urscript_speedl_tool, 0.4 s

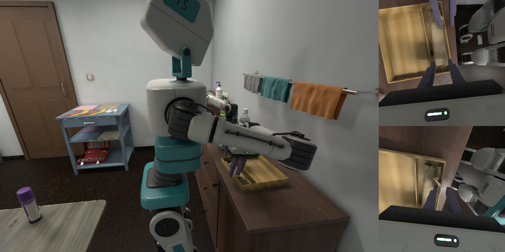R 215 540 759, -20 97 12, -96 -16 -23, 28. L 225 509 906, -3 94 -33, -98 -9 -18, 40. Base. Camera 588, -1 35 94, 100 2 0

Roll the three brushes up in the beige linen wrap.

speedl(in_tool([0.001, 0.006, 0.008, 0.25, 0.01, -0.01]), a=5) # right
rq_move(199) # right
speedl(in_tool([0.000, 0.000, 0.000, 0.00, 0.00, 0.00]), a=5) # left
rq_move(175) # left
set_base([0.000, 0.000, 0.000])
